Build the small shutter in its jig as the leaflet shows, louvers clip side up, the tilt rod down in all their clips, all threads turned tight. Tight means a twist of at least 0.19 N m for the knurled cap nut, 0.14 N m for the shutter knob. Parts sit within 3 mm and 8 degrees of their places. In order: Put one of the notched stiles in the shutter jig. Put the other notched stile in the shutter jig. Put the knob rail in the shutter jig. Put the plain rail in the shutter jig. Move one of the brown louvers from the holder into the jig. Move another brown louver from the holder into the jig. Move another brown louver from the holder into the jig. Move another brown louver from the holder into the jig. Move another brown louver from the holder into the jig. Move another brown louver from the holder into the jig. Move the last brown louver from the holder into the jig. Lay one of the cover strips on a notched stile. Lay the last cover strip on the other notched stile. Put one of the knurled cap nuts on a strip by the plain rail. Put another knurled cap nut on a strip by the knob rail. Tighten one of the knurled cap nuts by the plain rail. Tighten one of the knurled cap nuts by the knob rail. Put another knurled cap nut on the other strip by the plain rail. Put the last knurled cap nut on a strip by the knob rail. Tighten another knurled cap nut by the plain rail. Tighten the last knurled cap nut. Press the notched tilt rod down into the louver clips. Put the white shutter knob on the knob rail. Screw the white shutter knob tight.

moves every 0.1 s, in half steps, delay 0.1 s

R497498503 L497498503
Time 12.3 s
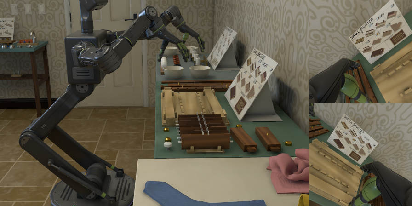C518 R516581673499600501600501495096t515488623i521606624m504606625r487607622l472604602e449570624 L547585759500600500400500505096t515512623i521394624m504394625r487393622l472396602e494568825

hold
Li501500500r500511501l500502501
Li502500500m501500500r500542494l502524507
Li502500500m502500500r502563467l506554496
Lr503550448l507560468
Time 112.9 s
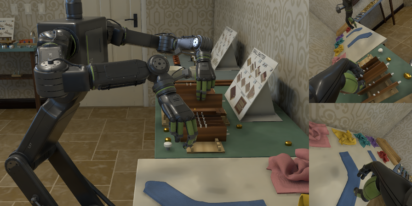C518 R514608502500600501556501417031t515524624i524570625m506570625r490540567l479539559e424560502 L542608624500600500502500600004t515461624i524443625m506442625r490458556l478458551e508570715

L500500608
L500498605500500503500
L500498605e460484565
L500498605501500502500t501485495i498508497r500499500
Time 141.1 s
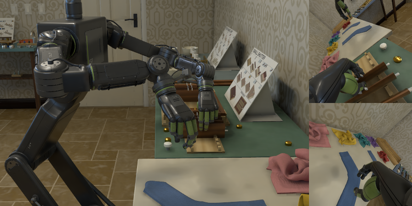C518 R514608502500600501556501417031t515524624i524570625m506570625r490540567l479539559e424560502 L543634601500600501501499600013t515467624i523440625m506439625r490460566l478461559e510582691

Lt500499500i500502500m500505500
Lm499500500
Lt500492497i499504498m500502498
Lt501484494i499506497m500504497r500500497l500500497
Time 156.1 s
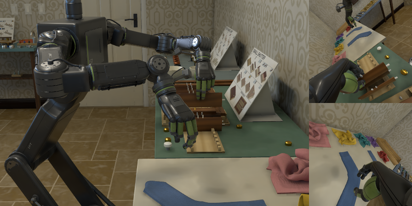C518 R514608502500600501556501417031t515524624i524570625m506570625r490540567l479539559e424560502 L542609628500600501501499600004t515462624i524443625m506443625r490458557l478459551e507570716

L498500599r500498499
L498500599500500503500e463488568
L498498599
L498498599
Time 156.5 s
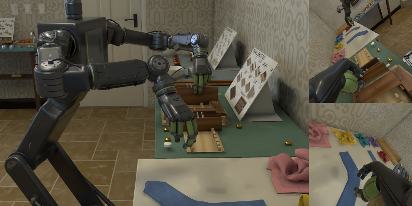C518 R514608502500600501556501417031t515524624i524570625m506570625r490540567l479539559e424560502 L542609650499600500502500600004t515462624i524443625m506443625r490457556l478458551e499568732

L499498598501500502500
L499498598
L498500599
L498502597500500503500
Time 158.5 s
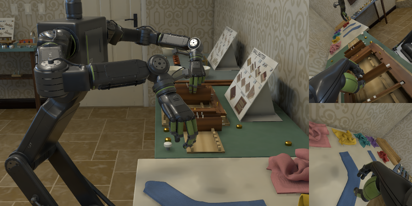C518 R514608502500600500556501417031t515524624i524570625m506570625r490540567l479539559e425560503 L541621689497600501502499600004t515462624i524444625m506443625r490457556l478459551e482565749

hold
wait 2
L497502500497498500500
L497504500496496498500
L497504500496496498500
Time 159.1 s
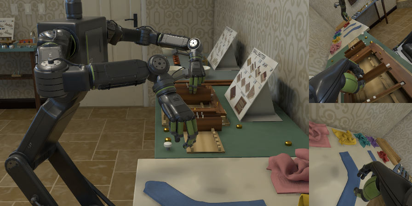C518 R514608502500600500556501417031t515524624i524570625m506570625r490540567l479539559e425560503 L541622689498600499500501600004t515462624i524444625m506443625r490457556l478459551e481565749

L497504500
L497508500
L499510498
L502506499
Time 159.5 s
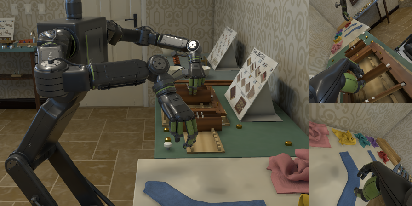C518 R514608502500600500556501417031t515524624i524570625m506570625r490540567l479539559e425560503 L541624689498600498499502600004t515462624i524444625m506443625r490457556l478459551e481565749

L503502500
L500504500
L497506500
L496504501
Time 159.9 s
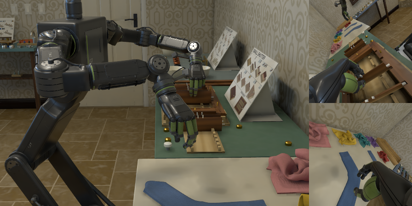C518 R514608502500600500556501417031t515524624i524570625m506570625r490540567l479539559e425560503 L542625689498600498499502600004t515462624i524444625m506443625r490457556l478459551e481566749

L494502499
L494504499
L497506500
L500506500
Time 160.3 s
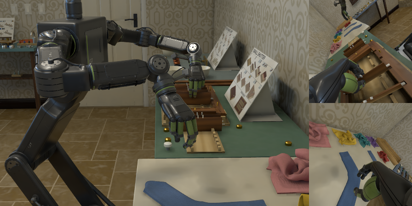C518 R514608502500600500556501417031t515524624i524570625m506570625r490540567l479539559e425560503 L541627689498600498499502600004t515462624i524444625m506443625r490457556l478459551e481566749

L503504500
L501504502
L498506501500500497500
L496510501501500494500
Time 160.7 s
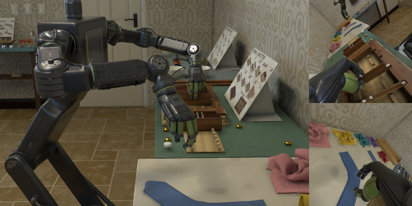C518 R514608502500600500556501417031t515524624i524570625m506570625r490540567l479539559e425560503 L542628689498600498499502600004t515462624i524444625m506443625r490457556l478459551e481567748

L493510501499500493500
L494508499
L496506501
L497504500
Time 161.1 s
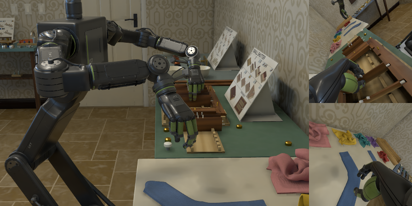C518 R514608502500600500556501417031t515524624i524570625m506570625r490540567l479539559e425560503 L541631689502600498499502600004t515462624i524444625m506443625r490457556l478459551e480567749

hold
hold
hold
Lt501492497i499504498m500504498
Lt501500500i500501500m500501500
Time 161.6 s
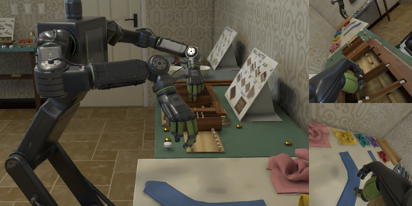C518 R514608502500600500556501417031t515524624i524570625m506570625r490540567l479539559e425560503 L541631689502600498499502600004t515462624i524444625m506443625r490457556l478459551e480567749

Lt500502500i500498500m500498500
Lt500504500i500496500m500495500
Li500496500
Lt500503500m500498500r500501501l500500501
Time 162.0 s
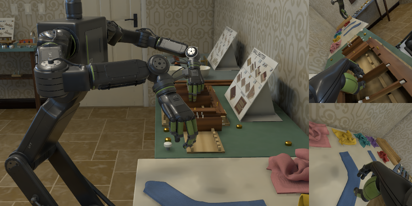C518 R514608502500600500556501417031t515524624i524570625m506570625r490540567l479539559e425560503 L541631689502600498500502600011t515466624i524441625m506439625r490457556l478459551e480567749

Lt500502500m500499500r500502504l500501503
Li500499500r500501503
L498492501t500501500r500501506l501502505
L498478501l500500503
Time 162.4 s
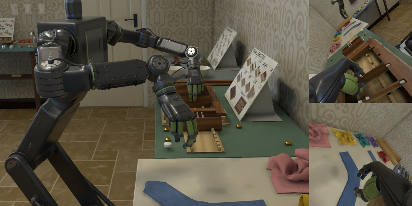C518 R514608502500600500556501417031t515524624i524570625m506570625r490540567l479539559e425560503 L541631689501600498500502600015t515468624i524438625m506438625r490458559l478460554e480567749

L500456500i500499500l500500503
L499436498r500500502l500500502
L498434481r500500502
L498448450r500500502l501500501
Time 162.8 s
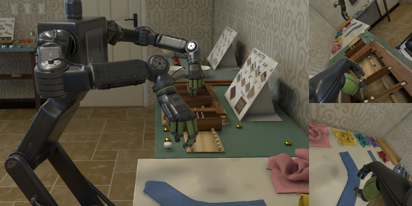C518 R514608502500600500556501417031t515524624i524570625m506570625r490540567l479539559e425560503 L541621688502600498499502600016t515469624i524437625m506438625r490459564l478460558e480564750

L499470419l501500501
L500486405501502502500r500501501
L501496399l500501501e552520450
L500496398502500499500e551514449
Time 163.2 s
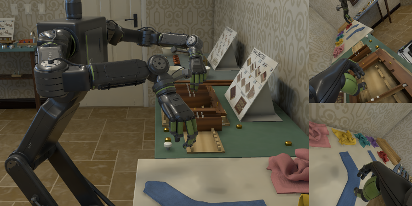C518 R514608502500600500556501417031t515524624i524570625m506570625r490540567l479539559e425560503 L541615673501600498500502600016t515469624i524437625m506438625r490459565l479460559e486567745

L498496399502500499500e549514446
L497498400
L500498400500500500500
L500498400
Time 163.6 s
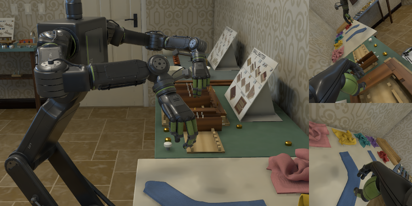C518 R514608502500600500556501417031t515524624i524570625m506570625r490540567l479539559e425560502 L542615650501600500500500600016t515469624i524437625m506438625r490460566l478461559e497570733

L500498400500502500500
L500498400
L500506413502500499500
L498524437502500499500
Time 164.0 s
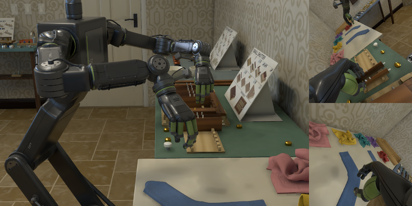C518 R514608502500600500556501417031t515524624i524570625m506570625r490540567l479539559e425560502 L543615628500600500501500600016t515469624i524437625m506438625r490460566l478461559e507573716

L500532464e508510465
L498530488
L498520501
hold
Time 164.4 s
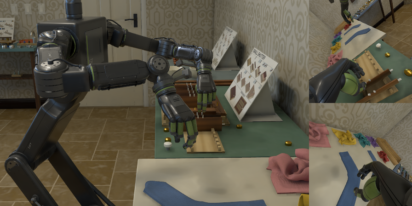C518 R514608502500600501556501417031t515524624i524570625m506570625r490540567l479539559e424560502 L543622618500600501501499600016t515469624i524437625m506438625r490460566l478461559e509576707

hold
hold
hold
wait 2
L499498506
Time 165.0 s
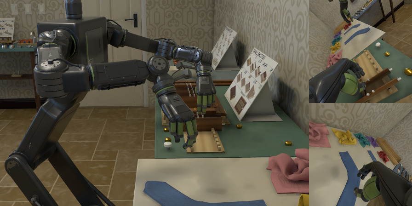C518 R514608502500600501556501417031t515524624i524570625m506570625r490540567l479539559e424560502 L543623618500600501501499600016t515469624i524437625m506438625r490460566l478461559e509576707

hold
hold
hold
L498498501
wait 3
L498502501
L497506500
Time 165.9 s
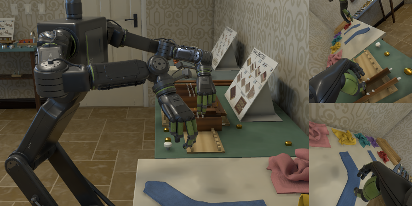C518 R514608502500600501556501417031t515524624i524570625m506570625r490540567l479539559e424560502 L543623619500600501501499600016t515469624i524437625m506438625r490460566l478461559e509576708

L497514503
L497522503
L497526503
L498526501
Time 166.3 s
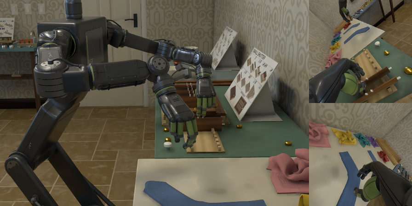C518 R514608502500600501556501417031t515524624i524570625m506570625r490540567l479539559e424560502 L543626619500600501501499600016t515469624i524437625m506438625r490460566l478461559e508578707

L498524501
L498524501
L498518504
L500510503
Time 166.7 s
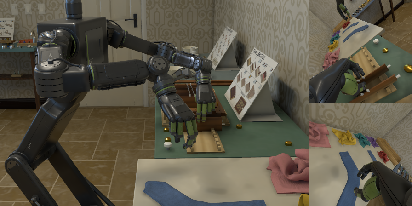C518 R514608502500600501556501417031t515524624i524570625m506570625r490540567l479539559e424560502 L543632618500600501501499600016t515469624i524437625m506438625r490460566l478461559e507580706

hold
hold
hold
Lt500496500i500504500m500504500
hold
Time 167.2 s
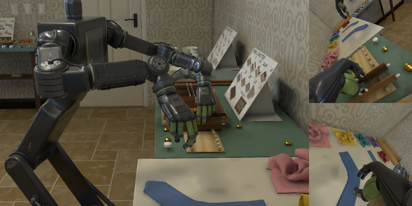C518 R514608502500600501556501417031t515524624i524570625m506570625r490540567l479539559e424560502 L543634618500600501501499600015t515468624i524438625m506439625r490460566l478461559e507581706

Lt500496500i500504500m500504500
Lt500496500i500504500m500504500
L497498503i500504500m500504500
Lt500501500i499505500m500499500
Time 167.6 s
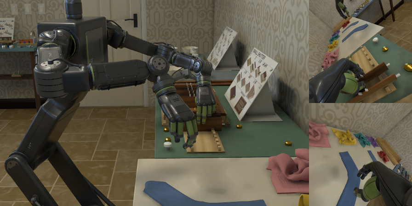C518 R514608502500600501556501417031t515524624i524570625m506570625r490540567l479539559e424560502 L543634618500600501501499600007t515464624i524442625m506443625r490460566l478461559e507581706

Lt501496498i499501499m500501499
Lt502488496i499503498m500504498r500499498l501499498
Lt502482494i499505498m499507497r500500497
Li498507497m499508496r500500497l501500497
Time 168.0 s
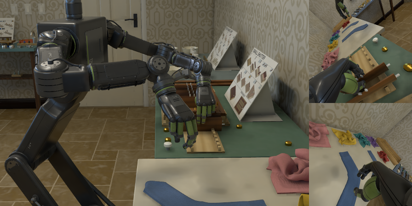C518 R514608502500600501556501417031t515524624i524570625m506570625r490540567l479539559e424560502 L543634619500600501501499600005t515463624i524443625m506443625r490459564l479460558e507581706

L498490501i498508497r500500497l500500498
L498478501r500500497l500500498
L500458503r500500497l500500498
L500436503r500500497l501499498
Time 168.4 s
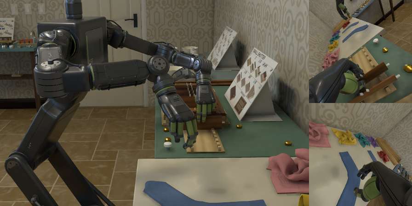C518 R514608502500600501556501417031t515524624i524570625m506570625r490540567l479539559e424560502 L543631618500600501501499600004t515462624i523443625m506443625r490460561l479460555e507580707

L499420506
L497410512r500499497l500499498e512456511
L498420535
L498448568500500503500
